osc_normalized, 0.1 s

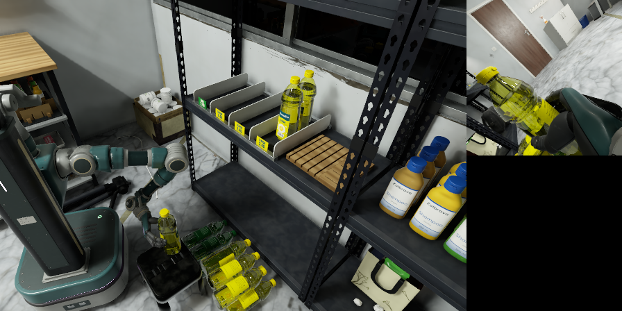R -112 -417 321, -47 -87 -17, -88 48 -2, 64, tips 14 9 125, 21 87 126, 3 88 126, -13 89 122, -28 86 110. Base. Camera -889 -469 1360, 74 -22 -64, -27 -96 1

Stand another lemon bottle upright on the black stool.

[0.001, -0.002, -0.013, 0.000, 0.000, 0.000, -0.02, -0.004, -0.028, 0.013, -0.001, 0.015, 0.003, 0.001, 0.010, 0.003, 0.000, 0.000, 0.000, 0.000, 0.000, 0.000, 0.000, 0.000, 0.000]
